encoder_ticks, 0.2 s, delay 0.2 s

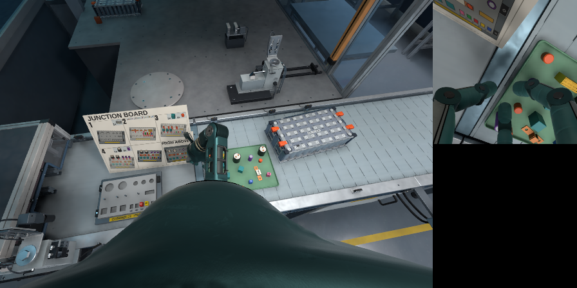R joints 5 12 95 42 -108 94, 438 38 83, 0 1 -100, 7 -100 -1, 25, tips 0 -21 152, 18 10 152, -18 10 152. Torso joints 816. Base. Camera 96 -5 843, 50 -4 -87, -8 -100 0
2108,2181,3127,2530,816,3118,25,0,-21,152,18,10,152,-18,10,152,816,0,0,2048

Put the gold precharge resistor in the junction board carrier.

2207,2279,2980,2511,792,3012,25,0,-21,152,18,10,152,-18,10,152,816,0,0,2048
